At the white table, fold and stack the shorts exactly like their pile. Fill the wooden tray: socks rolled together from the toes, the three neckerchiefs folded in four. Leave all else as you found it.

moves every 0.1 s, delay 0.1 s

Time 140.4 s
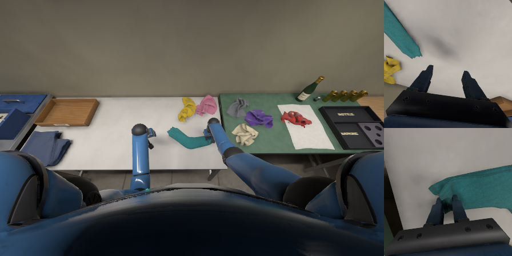C560 R533734358496600499403496475018e547636290 L427697346488594532406500466070e446649248 E500560

R497502498500500500494
R497502498
R498502498500500500495
R497502497
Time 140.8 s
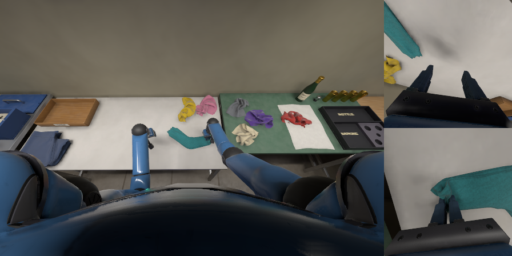C560 R532734358496600499403496475008e546637289 L427697346488594532406500466070e446649248 E500560

R497502497
R497502498
R497502498
hold
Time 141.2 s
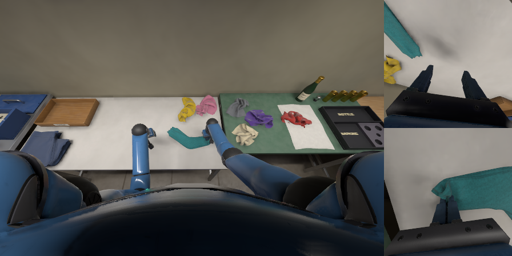C560 R531734357496600499403496475008e546637289 L427697346488594532406500466070e446649248 E500560

R499502498
hold
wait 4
R499499499 L505502501503498498500
R498494499 L510504501506496496500
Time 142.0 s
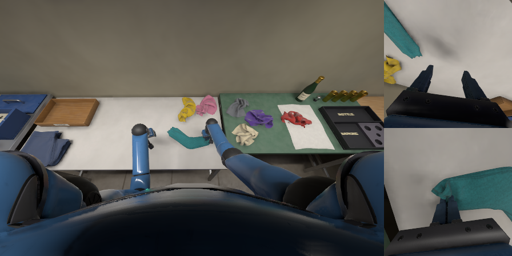C560 R530734357496600499403496475008e546637288 L427697346489594533406501466070e446650247 E500560

R498488499 L512504500507494494500
R497483500 L512504500507494494500
R497480500 L512503500507494494500
R496478500 L512503500508494494500
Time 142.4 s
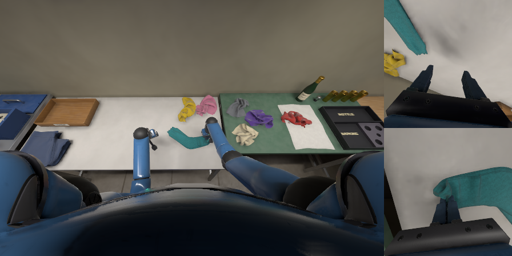C560 R529729357496600499403496475007e546639285 L431699346493591540409511459070e447650243 E500560

R495479501502500500500 L512503500508494494500
R494479501505500499500 L512502499507494493500
R492477501507500499500 L511501499506494493500
R489475501507500499500 L511501498506494493500
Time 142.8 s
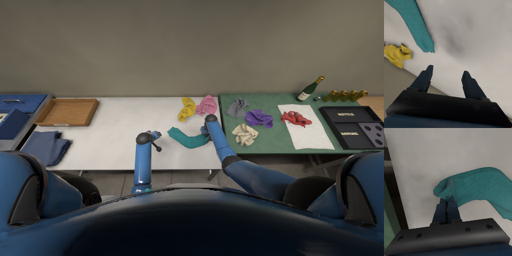C560 R527718357497600505403498475007e546642277 L437700346497586551416526452070e447649236 E500560

R487474502507500499500 L511500498507495492500
R486473503507500500500 L511500497507494492500
R485472503507500500500 L510500497506494492500
R484472502507500499500 L510500498506494492500
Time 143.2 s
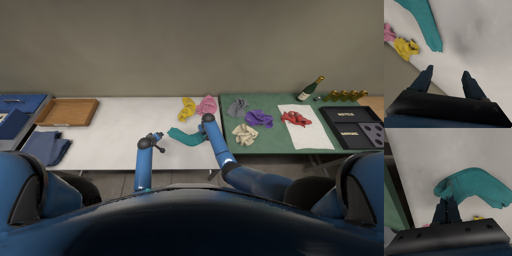C560 R521707358497599516403501475007e545644272 L442700345502581559425540448070e448649230 E500560

R484471502507500499500 L510499498506494492500
R484470503507500499500 L510498496506494492500
R483470503507500500500 L509498496506494491500
R483470502507500500500 L509498496505494491500
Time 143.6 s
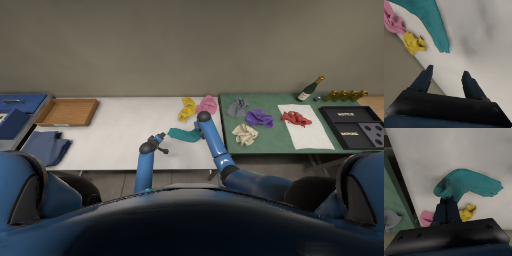C560 R514694359499596526403506475007e543645270 L447700343506575566435553445070e448648225 E500560

R484470502507500499500 L508497496505494491500
R486471502507500499500 L509497496505494490500
R487472501507501500500 L513497497505493488500
R488472501507500499500 L516497497504493485500
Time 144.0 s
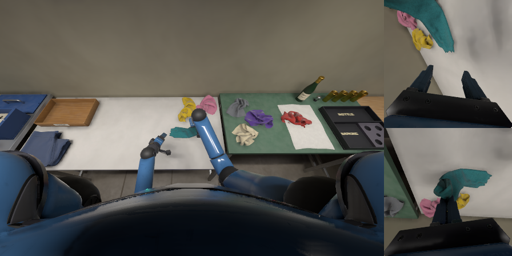C560 R507681360500593536403509476007e541645269 L451699342510568572450566444070e447647220 E500560

R489472500506496497500 L517496497503493483500
R489471499505493496500 L517496498502493483500
R489470499505492495500 L517496497502493483500
R490469499505492495500 L515496497501493483500
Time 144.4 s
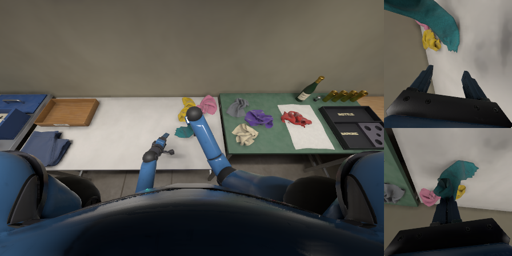C560 R502668360501589545406515471007e539644270 L458697341518562577474578443070e446646217 E500560

R490469498505492495500 L514496497501493483500
R490469497505492494500 L514496496501493483500
R490469497505491494500 L513496495500493482500
R491469497505491495500 L512496495500493482500
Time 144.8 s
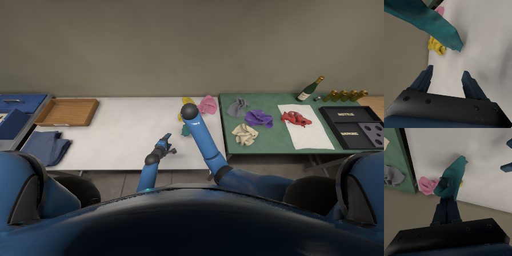C560 R498654359502586552412526461007e535643271 L464696339525555580502582443070e445645214 E500560

R492472496505492495500 L511496496500493482500
R493473497505492495500 L510495496500492482500
R493476497505492495500 L509495495499492483500
R494479497505492495500 L508496495499493483500
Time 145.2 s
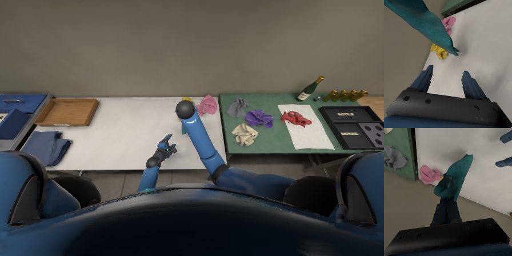C560 R494642358501581558420536452007e532642272 L469694337529548583531577444070e443644212 E500560

R496486498504494495500 L506496496499494486500
R498491499503495496500 L505497496499496490500
R498493499503496498500 L504498497499497491500
R498494499503496498500 L503498498499496491500
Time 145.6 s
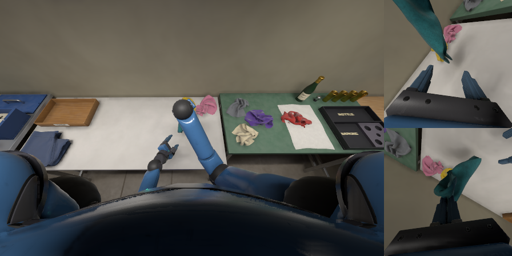C560 R493636357501578563427543447007e531642272 L471692336531544584550568446070e442643210 E500560

R498495499502496497500 L503498497499496491500
R499495499501495497500 L503498497499496491500
R499496499500495497500 L502498497499496492500
R499496500501495496500 L502498497499496491500
